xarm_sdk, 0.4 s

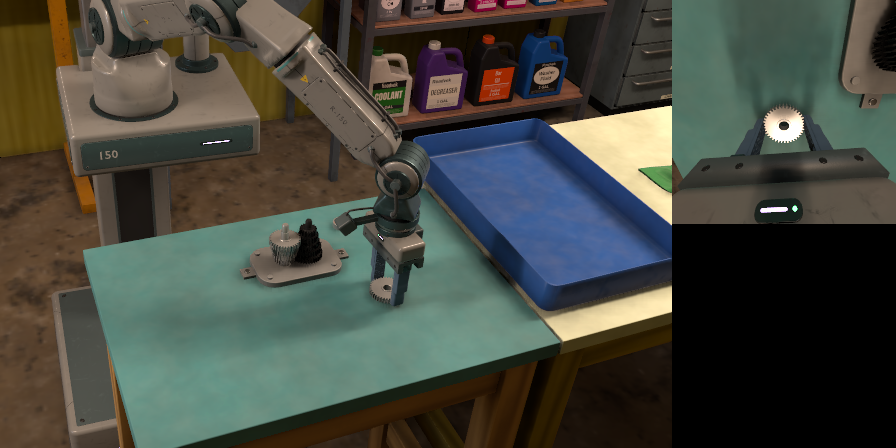R 581 319 815, 0 0 -100, -99 -13 0, 54. Base. Camera 1510 -169 1676, -75 31 -58, 34 94 7
arm.set_servo_cartesian([580.9, 318.9, 814.9, 180.0, 0.1, -82.6])
arm.set_gripper_position(414)
base.move(0.0, 0.0, 0.0)

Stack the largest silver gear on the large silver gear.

arm.set_servo_cartesian([580.7, 318.6, 831.3, 180.0, 0.1, -82.6])
arm.set_gripper_position(336)
base.move(-0.2, 0.0, 0.0)
